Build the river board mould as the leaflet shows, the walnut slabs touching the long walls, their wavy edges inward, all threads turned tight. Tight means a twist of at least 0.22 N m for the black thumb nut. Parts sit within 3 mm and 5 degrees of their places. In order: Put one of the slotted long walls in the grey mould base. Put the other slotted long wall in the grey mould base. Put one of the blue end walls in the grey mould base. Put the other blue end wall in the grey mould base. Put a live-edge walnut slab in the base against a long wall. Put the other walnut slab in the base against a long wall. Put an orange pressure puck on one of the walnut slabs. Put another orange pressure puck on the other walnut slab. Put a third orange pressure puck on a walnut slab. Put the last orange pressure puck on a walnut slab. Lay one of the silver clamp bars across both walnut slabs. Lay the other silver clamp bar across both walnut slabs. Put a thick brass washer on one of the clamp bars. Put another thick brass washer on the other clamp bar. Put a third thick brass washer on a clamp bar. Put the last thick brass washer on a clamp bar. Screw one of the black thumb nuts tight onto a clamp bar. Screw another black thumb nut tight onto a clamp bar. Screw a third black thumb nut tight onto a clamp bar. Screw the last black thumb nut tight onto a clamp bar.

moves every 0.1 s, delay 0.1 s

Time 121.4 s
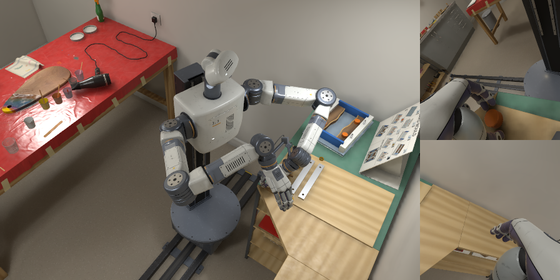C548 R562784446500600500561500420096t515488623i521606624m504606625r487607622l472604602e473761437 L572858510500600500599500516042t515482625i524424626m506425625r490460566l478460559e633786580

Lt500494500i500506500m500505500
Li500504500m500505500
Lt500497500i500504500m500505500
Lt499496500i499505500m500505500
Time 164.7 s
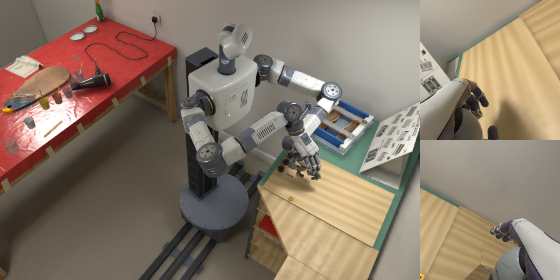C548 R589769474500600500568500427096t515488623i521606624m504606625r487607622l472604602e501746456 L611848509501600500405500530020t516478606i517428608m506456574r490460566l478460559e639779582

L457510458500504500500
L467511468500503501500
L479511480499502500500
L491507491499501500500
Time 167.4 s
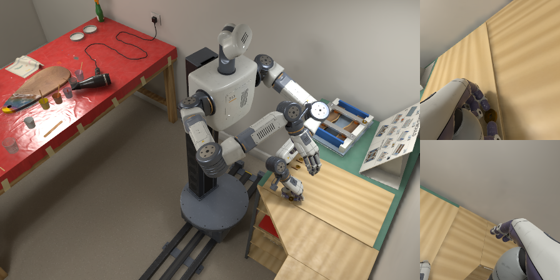C548 R588769474500600500568500427096t515488623i521606624m504606625r487607622l472604602e501746455 L595863491500600500406501535010t517472606i518436607m506456574r490460566l478460559e623790561

L500501500
L500497500t501497499i501504499m500500497r500500497l501500497
L500494500m500500497r500500497
L500489500i501505499m500500497l500500498
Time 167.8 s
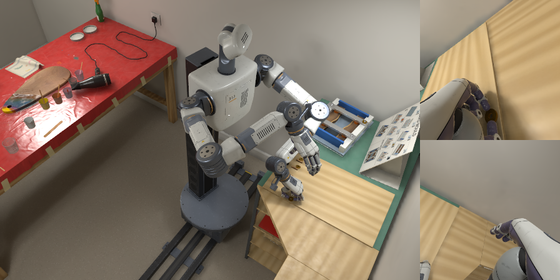C548 R588769474500600500568500427096t515488623i521606624m504606625r487607622l472604602e501746455 L595862491500600500406500535008t518470606i518437607m506456571r490460563l479460556e623790561

L500485500t500496499m500500497r500499498l500499498
L500483500t500495498i501506498m500500497r500499498l500499498
L501484500t500494498i501507497m500500497r500499497l500499498
L500489500m500500497l500499498
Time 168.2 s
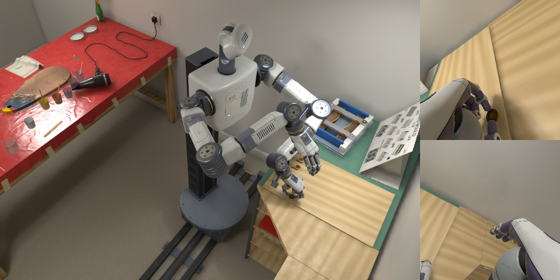C548 R588769474500600500568500427096t515488623i521606624m504606625r487607622l472604602e501746455 L595856491500600500406500535008t518470607i518438608m506456567r490459560l479459554e624788561

hold
Lm500499498r499499498l500499498
hold
L501500501
L507499507e507495506
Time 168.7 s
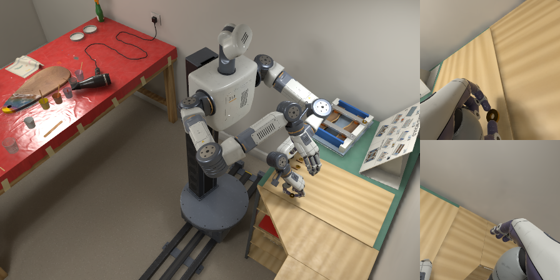C548 R588769474500600500568500427096t515488623i521606624m504606625r487607622l472604602e501746455 L595854491500600500406500535008t518470607i518438608m506455563r490458557l478458551e624787561

L515497514500501501500e514493515
L526495524e523490528
L535493533500502500500e528490540
L542493541500502500500e531486550
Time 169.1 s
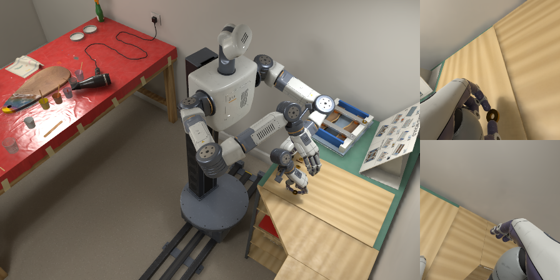C548 R588769474500600500568500427096t515488623i521606624m504606625r487607622l472604602e501746455 L600853497500600500407500536009t518470607i518438608m506455563r490458556l478458551e630784567

L545492543500502500500e529485556
L546492544500502500500t500495497i501506498m500500499r500499499e525484560
L546491544i501505498e520483562
L547491544500502500500t500496498r500499500e515482565
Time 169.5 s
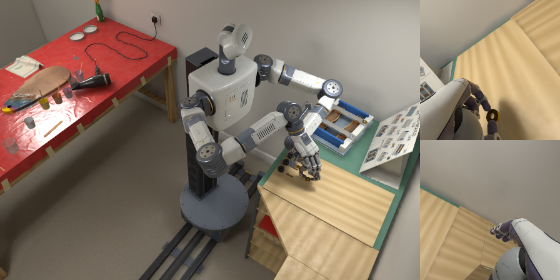C548 R589769474500600500568500427096t515488623i521606624m504606625r487607622l472604602e500746455 L619850514500600500408500539009t518470607i518438608m506455563r490458556l478458551e641778590

L546492544t500497498i501504498m500500502r500500501l501501501
L546492544500502500500i500504498r500500502l501501502
L547491545m500500503r500501502
L546491544500502500500e493485560
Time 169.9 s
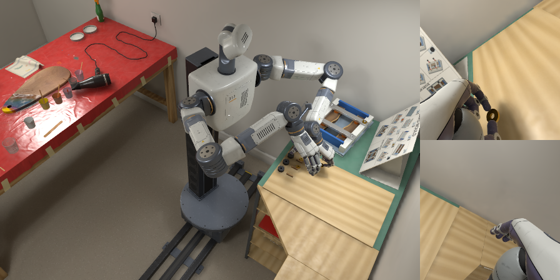C548 R589769474500600500568500427096t515488623i521606624m504606625r487607622l472604602e500746455 L638847533500600500409500541008t518470607i518438608m506455564r490457557l479459552e645772617

L546491544500502500500i501505498
L546492544500502500500t500496498
L547492544500502500500i501506497m500500499r500499499
L547492545t500495498m500500498l500500499
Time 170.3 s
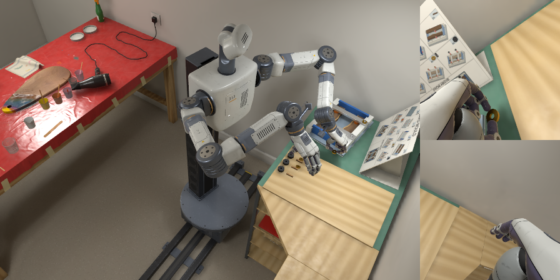C548 R588769474500600500568500427096t515488623i521606624m504606625r487607622l472604602e500746455 L657843551500600500410500544008t518470607i518438608m506455566r490458558l479459553e641767641

L546492544500502500500t500494497i501507496r500499498
L543494541l500499499
L540497538500501500500m500500499
L531500529500501500500i501507497
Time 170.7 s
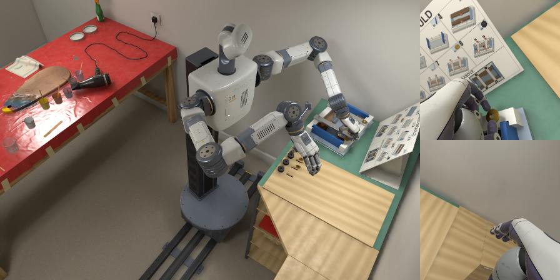C548 R588769474500600500568500427096t515488623i521606624m504606625r487607622l472604602e501746455 L676840569499600500411500546008t518470607i518438608m506455564r490457557l478459552e633766658

L520504519
L509504509
L503502503500500499500t500496498i501505498
Lt500498498i501504498m500500501l500501501
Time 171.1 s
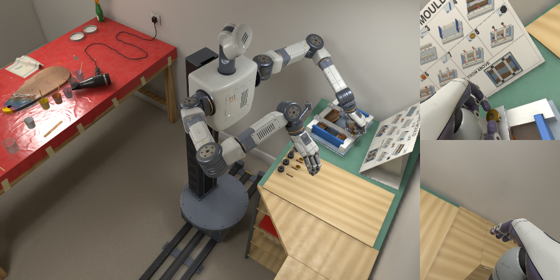C548 R589769474500600500568500427096t515488623i521606624m504606625r487607622l472604602e501746455 L685841578499600500412499547008t517470607i518438608m506455563r490457556l478458551e630766662

Lm500500502r500501502
Lm500501503l501501502
L499505500t500498499r500501502
L499509499
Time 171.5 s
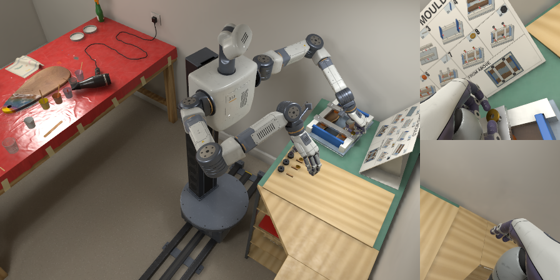C548 R588769474500600500568500427096t515488623i521606624m504606625r487607622l472604602e501746456 L685841578500600500412500547008t518470607i518437608m506456565r490458558l478459553e630766662

L499511499
L500510500
L500507500
L500502500
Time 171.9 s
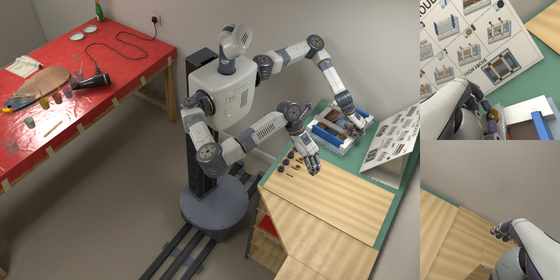C548 R589769474500600500568500427096t515488623i521606624m504606625r487607622l472604602e501746456 L685845578500600500412500547008t518470607i518438608m506456566r490458559l479459553e631766661

Lm500500501r500500501l500500501
L500500500
Li501503499
Lt500499500i500501500r500500499l500500499
L500499500t500501500i500499500m500500499
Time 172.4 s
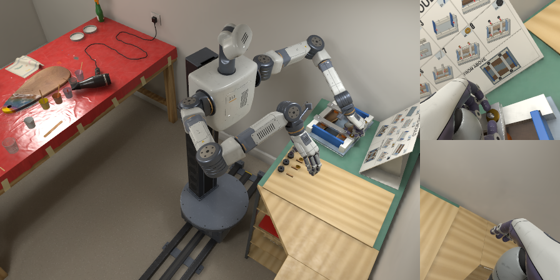C548 R589769474500600500568500427096t515488623i521606624m504606625r487607622l472604602e501746456 L685846578500600500412500547008t518470607i518438608m506456567r490458560l478459554e631766661

Lt500504501i499497500
Lt499506500i499494500
Lt499507501i499492500m500500503r500500502l500500502
Lt499504499m500500506
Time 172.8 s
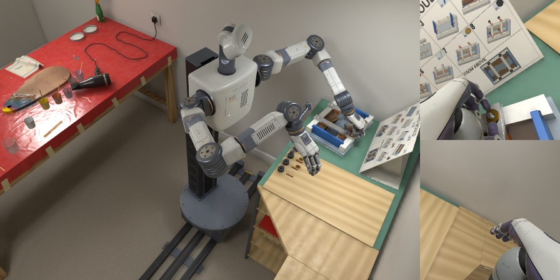C548 R588769474500600500568500427096t515488623i521606624m504606625r487607622l472604602e501746456 L685845578500600500412500547013t517474607i517434608m506456566r490458559l478459553e631766661

Lt500502499m500500506
Lm500500504r500500502l500500502
Lm500500502
Lr500500502
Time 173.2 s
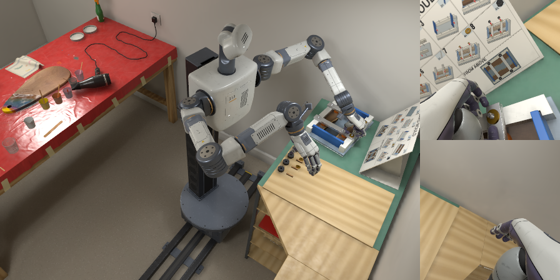C548 R588769474500600500568500427096t515488623i521606624m504606625r487607622l472604602e501746456 L685845578500600500412500547020t517478606i517429608m506456573r490458562l478459556e631766661

Lm500500501r500500502l500500502
hold
L500498500r500500502
L499496499r500501502l501501502
L494492497500501501500
L485489494500502501500l501501500
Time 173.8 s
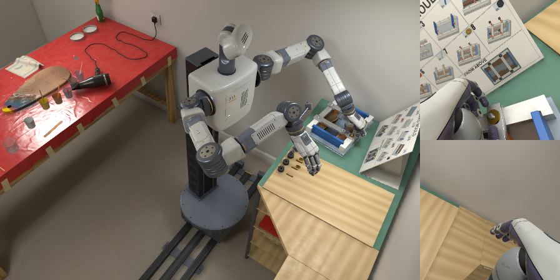C548 R589769474500600500568500427096t515488623i521606624m504606625r487607622l472604602e501746456 L685844578500600500412500547020t517478606i517429608m506456574r490459565l478460559e631766661

L468491488500504500500l500501500
L453497481500506500500
L443503477501507500500
L440507475501507500500e508501490
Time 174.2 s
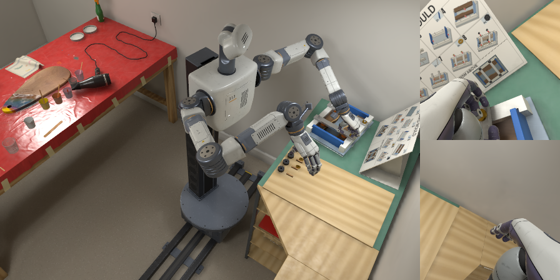C548 R589769474500600500568500427096t515488623i521606624m504606625r487607622l472604602e501746456 L673841573500600500415500552020t517478606i517429608m506456574r490460566l478461560e630766662

L438510475500508500500e511501484
L439510475500508501500
L438511475500508501500
L438512475500508501500
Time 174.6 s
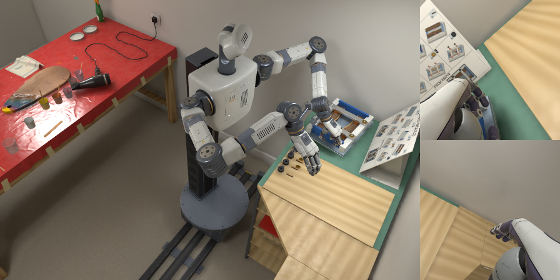C548 R588769474500600500568500427096t515488623i521606624m504606625r487607622l472604602e501746455 L648845563500600500421500561020t517478606i517429608m506456574r490460566l478461560e634767656

L442513477500507500500e517513459
L448513479500507500500e516512458
L460513484
L475512490500503501500
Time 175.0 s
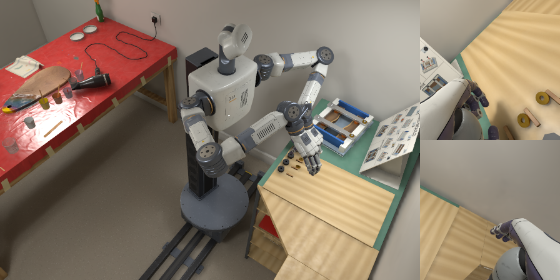C548 R588769474500600500568500427096t515488623i521606624m504606625r487607622l472604602e501746456 L623850553500600500428500569020t517478606i517429608m506456574r490460566l478461560e641772640

L488508495
L496503499500501500500
L500500500
hold
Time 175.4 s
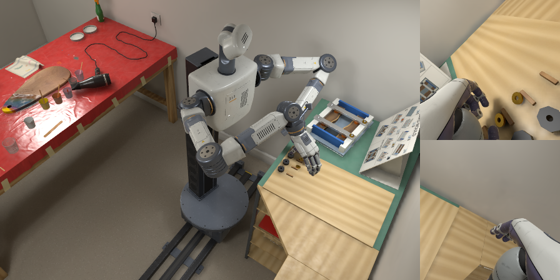C548 R589769474500600500568500427096t515488623i521606624m504606625r487607622l472604602e501746456 L617853550500600500429500571020t517478606i517429608m506456574r490460566l478461560e642775634

L501501500
L501506500
L502512500
L501519500
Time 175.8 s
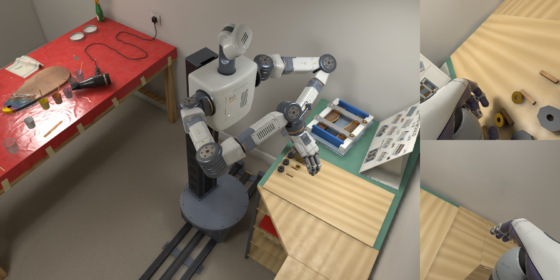C548 R588769474500600500568500427096t515488623i521606624m504606625r487607622l472604602e501746456 L617855550500600500430500571020t517478606i517429608m506456574r490460566l478461560e642775634

L500522500
L500519500
L500512500
L500506500
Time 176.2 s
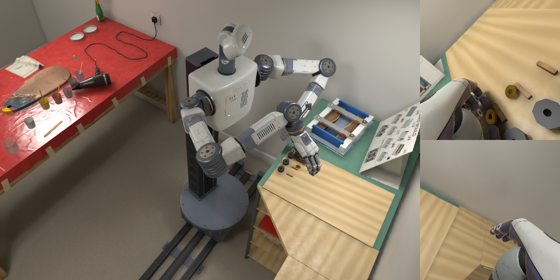C548 R589769474500600500568500427096t515488623i521606624m504606625r487607622l472604602e501746456 L617862550500600500430500571020t517478606i517429608m506456574r490460566l478461560e642779632

hold
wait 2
Lt500495500i500505501
hold
hold
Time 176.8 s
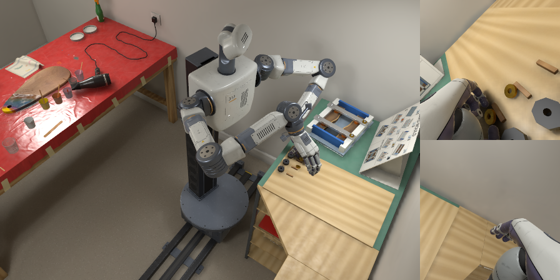C548 R588769474500600500568500427096t515488623i521606624m504606625r487607622l472604602e501746456 L617863550500600500430500571019t517477606i517430607m506456574r490460566l478461560e642780632

Li501505500
Lt501498500i501505500
Li501505500
Lt500501500i500501500
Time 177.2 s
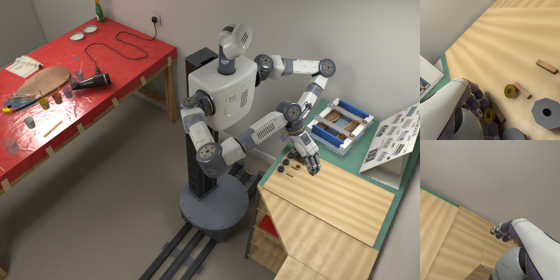C548 R588769474500600500568500427096t515488623i521606624m504606625r487607622l472604602e501746456 L617863550500600500430500571012t517473606i518436607m506456574r490460566l478461560e642780632

Lt500498499i500502499m500500498r500500499l501499499
Lt500495498i500504498m500500497r500500497l501500497
Lm500500497l501500497
Lt501495498i501506498m500500497r500500497l501500497
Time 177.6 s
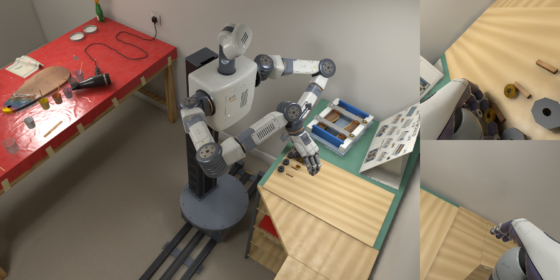C548 R588769474500600500568500427096t515488623i521606624m504606625r487607622l472604602e501746456 L617863550500600500430500571010t517471606i518437607m506456572r490460564l479461558e642780632

L500497501m500500497r500500497l501500497
L500493501m500500497
L500488500t500497499i501505499m500500497r500500497l500500498
L500485499t499499499i500504499m500500497l500499498e501491500
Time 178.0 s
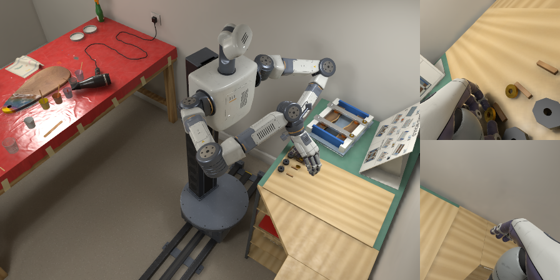C548 R589769474500600500568500427096t515488623i521606624m504606625r487607622l472604602e501746456 L617861551499600500430500571009t518470606i518437607m506456568r491460560l480461554e642779632

L500483499t499500500i500503499m500499498r499499498l500499499
L500484500l500499500
L500490500m500500501r499499500
L500496500t500499499r500499501
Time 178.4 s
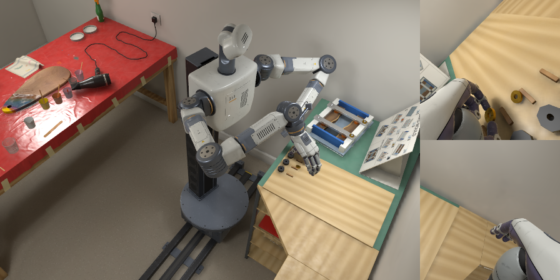C548 R588769474500600500568500427096t515488623i521606624m504606625r487607622l472604602e501746456 L617855550500600500430500571010t517471607i518436608m506456565r490459558l479460553e642776633

hold
hold
L503493504
L507486511501500499500
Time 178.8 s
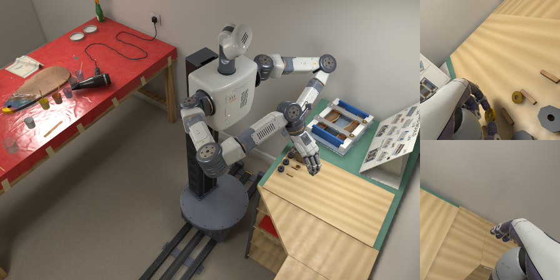C548 R589769474500600500568500427096t515488623i521606624m504606625r487607622l472604602e501746456 L617854550500600500430500571010t517471606i518436608m506456567r490458559l479460553e642776634

L515482524502499498500
L522482535503499498500
L528484545503499498500
L531487549504500497500
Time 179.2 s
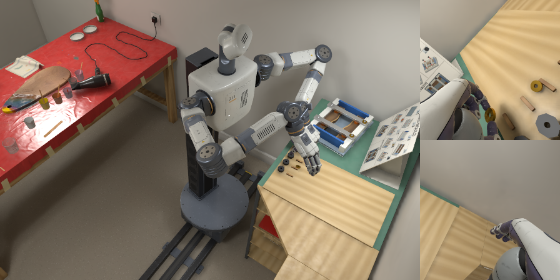C548 R589769474500600500568500427096t515488623i521606624m504606625r487607622l472604602e500746455 L624847561502600503429499570010t517471606i518436608m506456567r490458559l479460553e638771647

L533490552504500496500
L533491552504499497500t500498499i501504498
L534492553504499497500i501505498r500500499e451491549
L533492552504499497500t500497499m500500499l500499499e453493542
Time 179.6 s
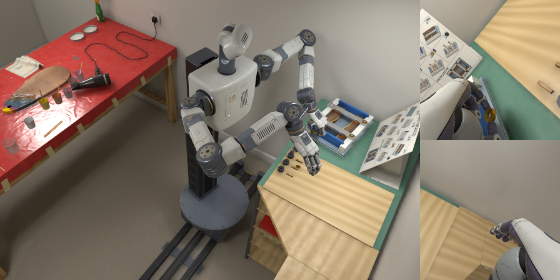C548 R589769474500600500568500427096t515488623i521606624m504606625r487607622l472604602e501746455 L638843583506599509428498570010t517471606i518437608m506456567r490458559l479460553e622765672

L533491552504500497500i501506498m500499498r500499498e453494534
L533491552504500496500t500496498m500500497l500499498
L533492552504499496500i501506497m500499498r500499498
L533493552505499497500m500500498
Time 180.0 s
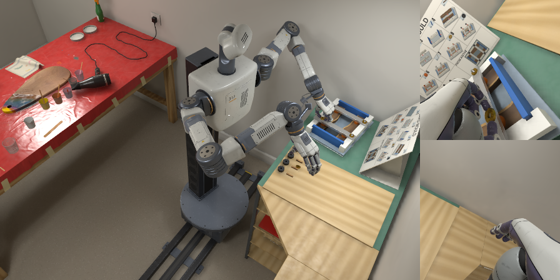C548 R588769474500600500568500427096t515488623i521606624m504606625r487607622l472604602e500746455 L652839605511598514428498569009t517471607i518437608m506456564r490458557l478458552e603762687

L534493552505499497500e476488511
L532495551504500496500e481489507
L531499549504500496500e486490505
L528505544504499497500e494491502
